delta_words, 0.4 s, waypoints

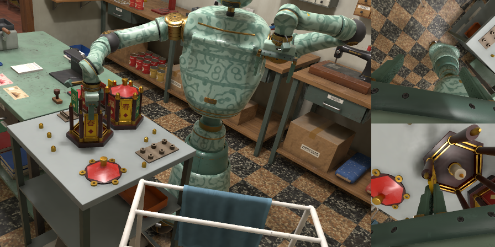R -282 715 1220, -1 100 0, -27 0 96, 4. L 378 444 1201, 0 100 -1, -95 0 30, 110. Base. Camera 852, 7 50 87, 99 -13 0

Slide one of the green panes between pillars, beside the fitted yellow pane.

R right 1 down 1 open 23 L right 0 B500500500
